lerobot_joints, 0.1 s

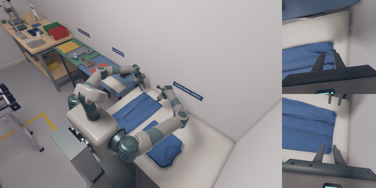R joints 77 17 -89 69 -93 62 -37, 743 8 92, 12 36 -92, 99 -7 10, 34. L joints 77 35 -86 66 -83 69 -68, 756 229 91, 7 -33 -94, 99 -7 10, 35. Torso joints 758. Base. Camera -131 -508 1276, 51 44 -74, 66 -76 0
{"right_j1.pos": 77.3, "right_j2.pos": 17.0, "right_j3.pos": -89.3, "right_j4.pos": 69.4, "right_j5.pos": -92.6, "right_j6.pos": 61.6, "right_j7.pos": -36.5, "right_grip.pos": 26, "left_j1.pos": 76.8, "left_j2.pos": 34.8, "left_j3.pos": -86.4, "left_j4.pos": 65.7, "left_j5.pos": -83.1, "left_j6.pos": 68.7, "left_j7.pos": -68.0, "left_grip.pos": 27, "t1.pos": 758.4, "forward.pos": 0.0, "left.pos": 0.0, "turn_left.pos": 0.0}

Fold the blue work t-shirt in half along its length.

{"right_j1.pos": 76.3, "right_j2.pos": 15.0, "right_j3.pos": -88.4, "right_j4.pos": 63.6, "right_j5.pos": -90.1, "right_j6.pos": 62.7, "right_j7.pos": -40.9, "right_grip.pos": 26, "left_j1.pos": 76.4, "left_j2.pos": 31.3, "left_j3.pos": -86.3, "left_j4.pos": 59.3, "left_j5.pos": -81.8, "left_j6.pos": 70.6, "left_j7.pos": -70.7, "left_grip.pos": 27, "t1.pos": 758.3, "forward.pos": 0.0, "left.pos": 0.1, "turn_left.pos": 0.0}
